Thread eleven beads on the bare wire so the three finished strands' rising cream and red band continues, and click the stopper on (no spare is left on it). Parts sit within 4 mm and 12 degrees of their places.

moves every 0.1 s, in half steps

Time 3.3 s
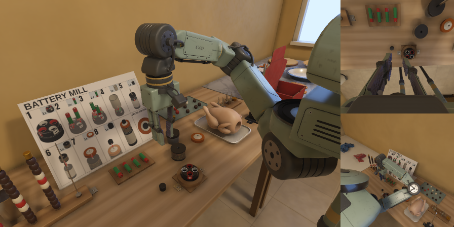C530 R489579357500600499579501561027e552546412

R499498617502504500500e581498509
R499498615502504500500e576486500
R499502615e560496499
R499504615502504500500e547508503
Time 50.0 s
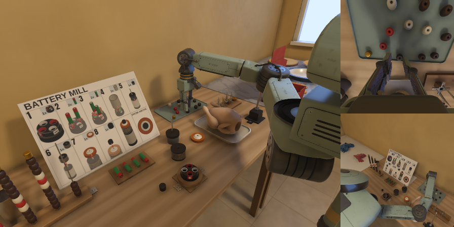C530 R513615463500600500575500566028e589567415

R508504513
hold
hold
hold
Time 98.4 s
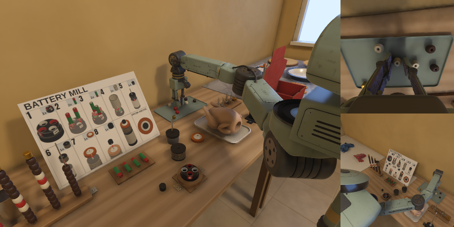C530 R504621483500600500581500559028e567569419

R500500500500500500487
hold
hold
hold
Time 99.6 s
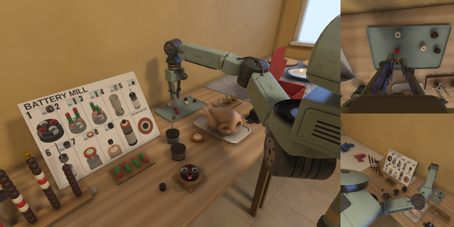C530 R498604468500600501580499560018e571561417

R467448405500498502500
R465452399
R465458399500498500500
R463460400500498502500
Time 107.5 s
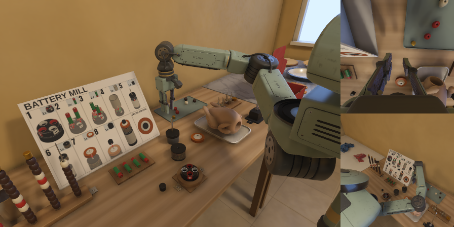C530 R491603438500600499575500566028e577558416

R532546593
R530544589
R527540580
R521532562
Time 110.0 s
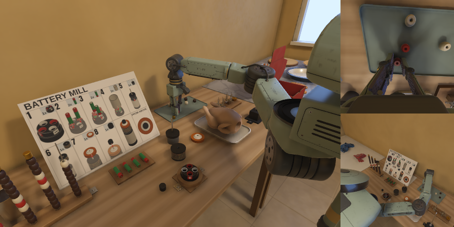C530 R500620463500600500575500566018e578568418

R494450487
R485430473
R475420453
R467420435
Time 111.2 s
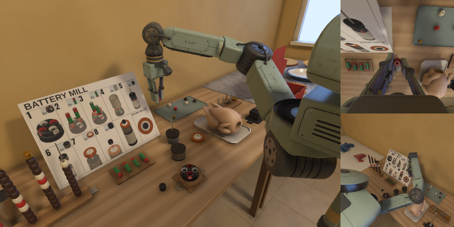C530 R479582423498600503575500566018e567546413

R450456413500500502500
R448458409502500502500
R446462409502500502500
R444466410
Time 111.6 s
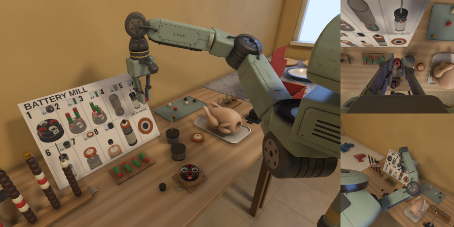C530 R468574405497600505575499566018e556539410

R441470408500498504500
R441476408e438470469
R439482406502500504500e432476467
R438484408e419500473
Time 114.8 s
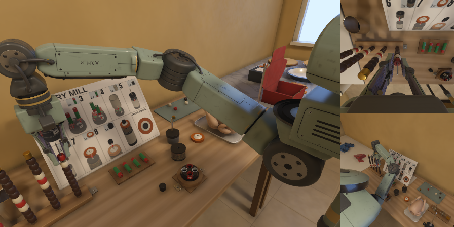C530 R421582341500600500575500566018e499542379

R500512500
hold
hold
hold
hold
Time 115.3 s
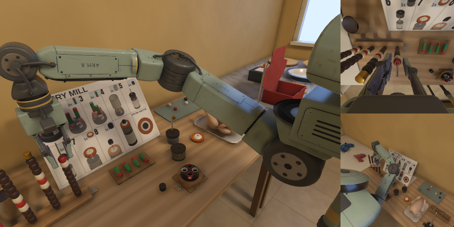C530 R421583341500600500575500566028e499543379

R509500491
R520498480
R540496459
R559496447
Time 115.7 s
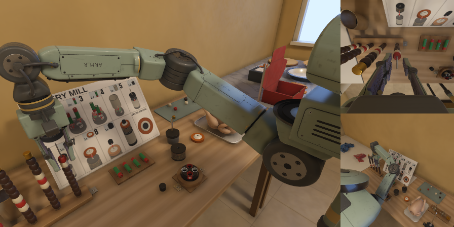C530 R425582336500600500575500566028e501542381

R579498451
R591500470
R591504508e560486552
R584508547500502498500
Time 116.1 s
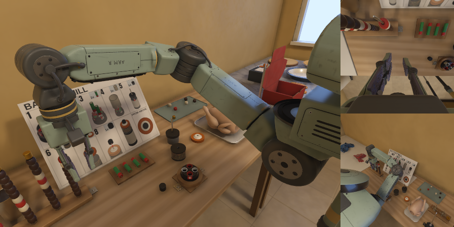C530 R442582330499600500575500566028e509538388

R571512579500504498500
R559514596
R550514605498504498500
R544514610
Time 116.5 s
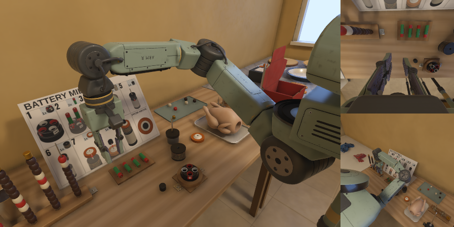C530 R455585348499600500577501564028e526541401

R542514608500504498500
R540514608
R542516606
R542516604502502500500
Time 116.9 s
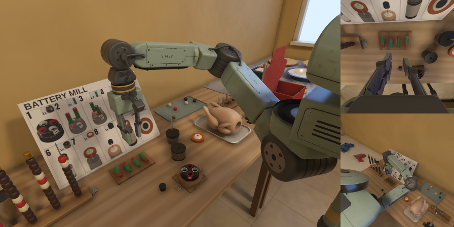C530 R464588370500600499578501563028e543547410

R542516606502504500500
R542516604500504500500
R542516608500504498500e570520516
R540516608502504498500e564516511
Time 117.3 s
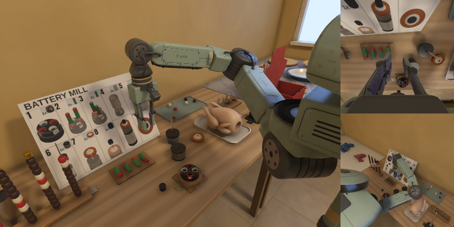C530 R473591392500600499580501561028e558552415

R540518604502504500500e563500503
R542520604e564488497
R542520604502504500500
R542522604
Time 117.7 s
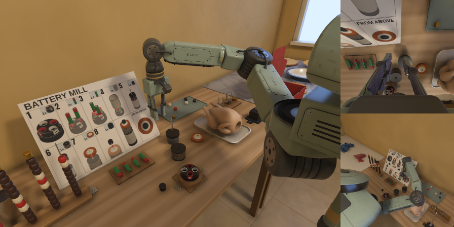C530 R482595413500600500581500559028e571552415

R542526606500504500500
R542524602
R542524604502504500500
R542526604
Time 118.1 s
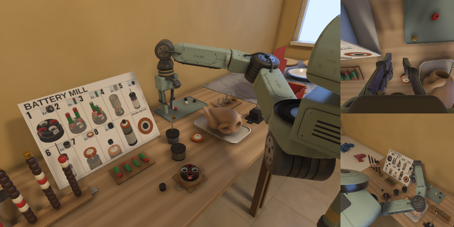C530 R491600435500600500582500557028e578557416

R542528602502502500500
R542528602500504500500
R542528602
R542528602502504500500
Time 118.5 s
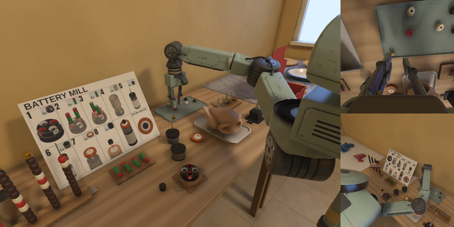C530 R500606456500600499584501555028e579561416

R542530602
R539528600502502500500
R537528595502502500500
R532526585502504500500
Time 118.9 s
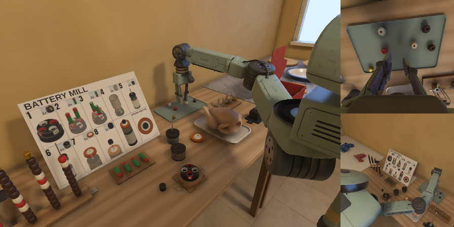C530 R509612477500600499585501553028e576564417

R526520568
R518514550
R509506527
R504504516
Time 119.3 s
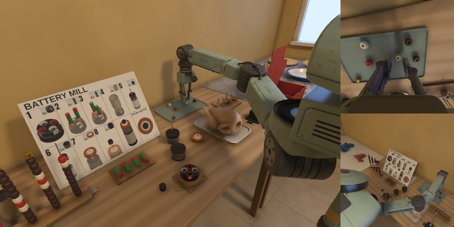C530 R514615487500600499585500552028e570566418

hold
hold
hold
hold
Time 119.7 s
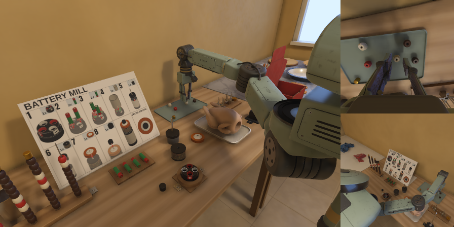C530 R514616488500600500585500552028e570566418

R500506500
R500514500
R500522498
R500524498
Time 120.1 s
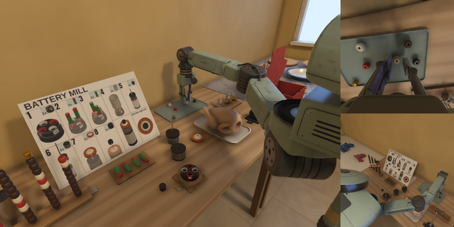C530 R514619488500600500585500552028e570567418

R500520500
R498514500
R498506500
hold
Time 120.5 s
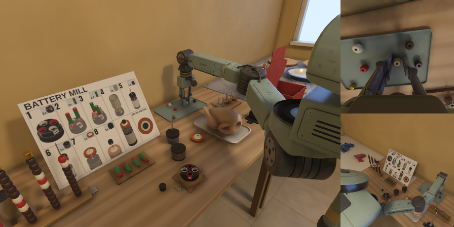C530 R514621488500600500585500552028e571569419

R500500500500500500487
hold
hold
hold
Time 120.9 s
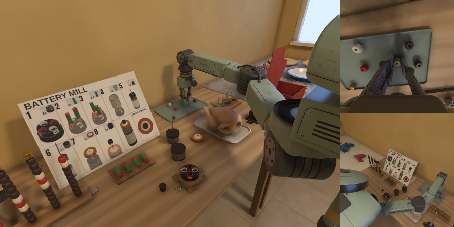C530 R514621488500600500585500552018e571569419

R500498500
R500488500
R500472496
R492452481
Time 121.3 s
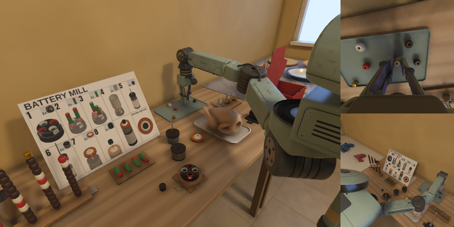C530 R514618487500600500585500552018e571568418

R484438462
R473438437
R465442417
R459454406500498502500
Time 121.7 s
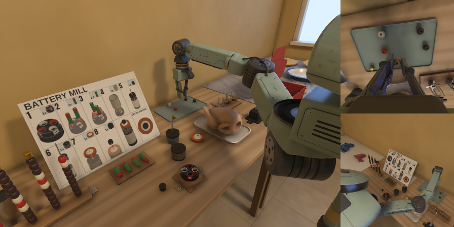C530 R507605474500600501585499552018e575561417

R457460404500496502500
R457466402500496502500
R455468400
R457472398500498502500
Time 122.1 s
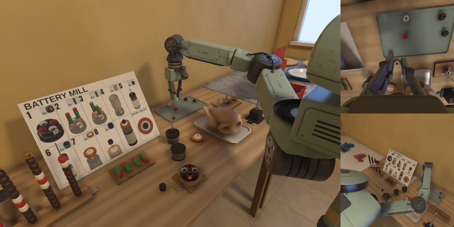C530 R498598454499600502584500554018e579557415

R455474398500496502500
R455476400
R453474399500496500500
R453474401500496500500
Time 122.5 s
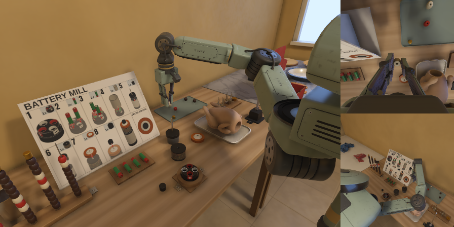C530 R489593433498600504583499556018e577553415

R451474403500496502500
R449474405
R447474403500496502500
R445470407
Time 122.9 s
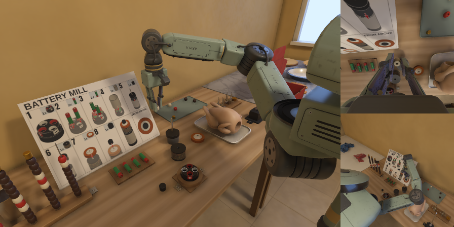C530 R478587413497600505581500559018e569548414

R443470408500496502500
R442470412502496502500
R438470410
R432466413500498502500
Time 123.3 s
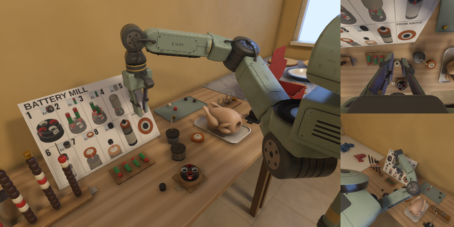C530 R465581395496600506580499560018e555542411

R430466417500496502500
R431466421
R431466419502496502500
R430466415502496504500e415486459
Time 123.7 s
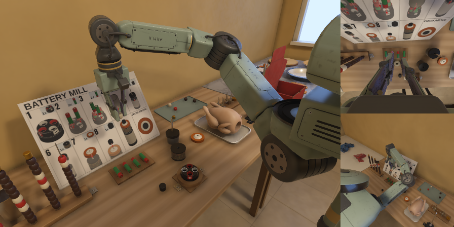C530 R450574378496600507578499562018e537536404

R432468417e415500459
R432468415500496504500e414498451
R434470417
R434468413502496502500
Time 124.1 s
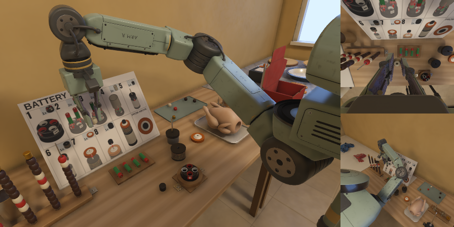C530 R436567361494600507577500564018e520535394

R436468413502496502500
R441472418502496504500
R448474427
R460480446
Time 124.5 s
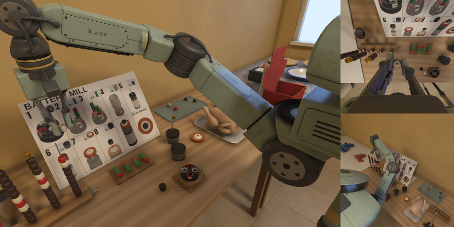C530 R424561345493599509576500565018e506532379

R472486461500498502500
R481492476
R491496489
hold
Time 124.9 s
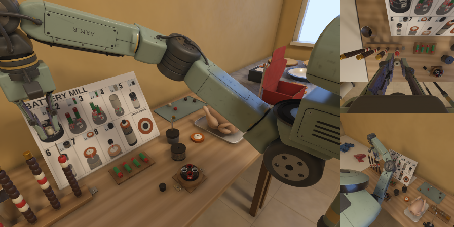C530 R421560340492599509575500566018e501532372

hold
hold
R500512502496500496500
R498524502491500493500
R498536504489500489500
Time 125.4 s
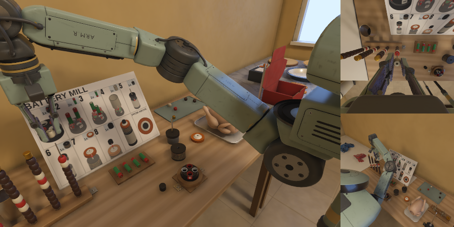C530 R421563341495600505575500566018e501533373

R498538502489500489500
R498536500491500493500
R500532500496500496500
R500540500
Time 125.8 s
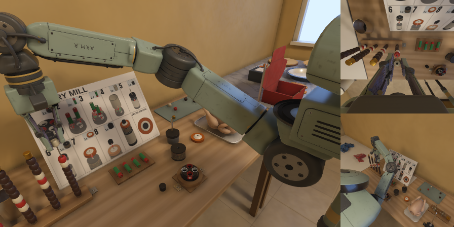C530 R421570341500600500575500566018e499538375

R500548500
R500546500
R500530500500500500510
R500514500
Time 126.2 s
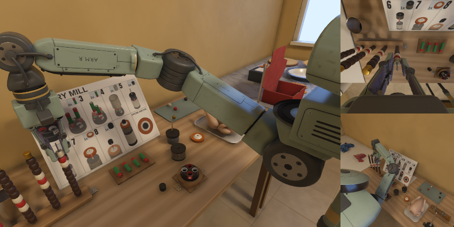C530 R421578341500600500575500566022e499542378

hold
hold
R500500500
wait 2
R509498491
R520498480
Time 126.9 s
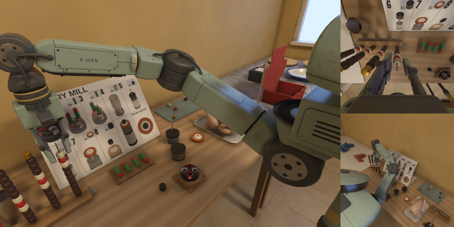C530 R421578340500600500575500566028e499542379

R540494459
R557492447
R577494451
R584500475
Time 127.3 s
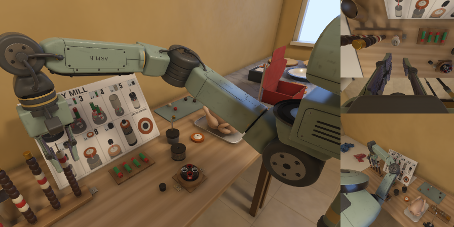C530 R432577331499600500575500566028e503539382

R584508515500502498500
R576514552500504498500
R562520584498506498500
R549522599498506498500
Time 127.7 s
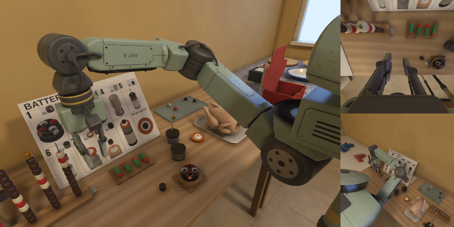C530 R448580339499600500577500564028e516540394

R538522606500506498500e575516558
R534522609500506498500
R534520609500506500500
R536520607500506500500
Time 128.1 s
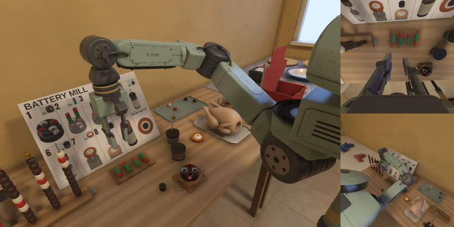C530 R456584361499600499579501561028e532544406

R540518606502506500500
R542518602502506498500
R545516602502506498500
R550516605500506498500
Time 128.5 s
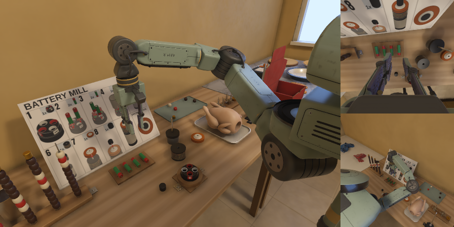C530 R465588383500600500582500557028e547549412

R553512599500506500500
R557512598502506500500e581498509
R559512596502506500500e585484501
R559514596502506500500e576492500
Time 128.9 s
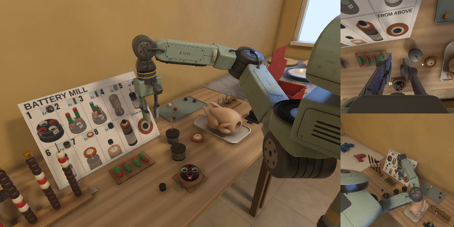C530 R476591403500600500584500554028e564550415

R557516596500506500500
R557520598500506500500
R555522597500506500500
R553524597502506500500
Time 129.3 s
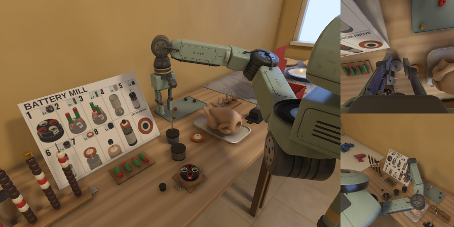C530 R489595423499600500586501550028e577554415

R551526597502506498500
R553526599502506498500
R551528599500506500500
R551528599500506500500
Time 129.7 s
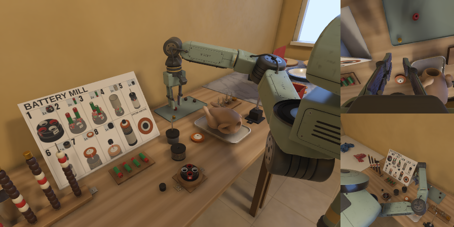C530 R500600443500600499589500547028e583559415

R549528597502506500500
R549528597502506500500
R549528597502506500500
R549530597502506500500
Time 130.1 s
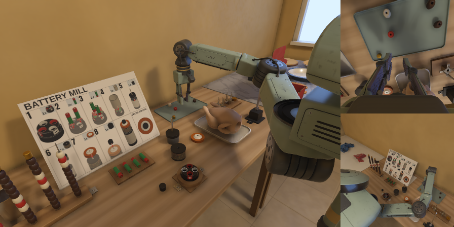C530 R510606463500600499590500543028e585562415

R549530597502506500500
R547530597502506500500
R545528594502506500500
R540526584502506500500
